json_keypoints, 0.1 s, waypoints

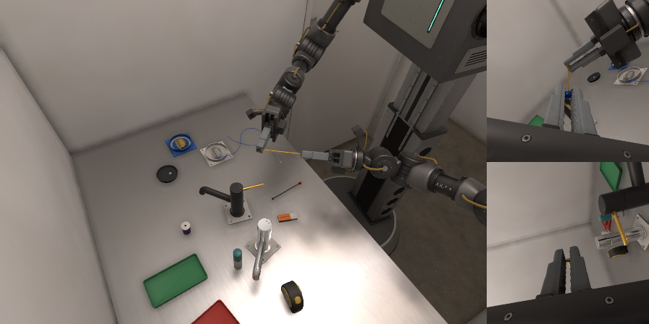R 588 67 222, 67 74 -7, -5 -5 -100, 8. L 479 141 224, 87 -50 -1, -34 -58 -74, 9. Base. Camera 859 646 928, -22 -59 -77, -93 36 0
{"right": {"points": [506.9, -21.8, 231.0, 588.4, 67.2, 236.2, 586.9, 65.9, 208.7]}, "left": {"points": [374.7, 200.8, 225.2, 473.8, 132.8, 213.0, 483.9, 149.8, 234.5]}, "base": [0.0, 0.0, 0.000]}

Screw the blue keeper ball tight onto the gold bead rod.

{"right": {"points": [506.4, -21.6, 230.7, 588.0, 67.0, 232.0, 586.8, 66.2, 212.0]}, "left": {"points": [373.8, 200.3, 226.2, 476.5, 138.5, 214.5, 480.2, 144.3, 233.3]}, "base": [-0.7, 0.0, 0.001]}
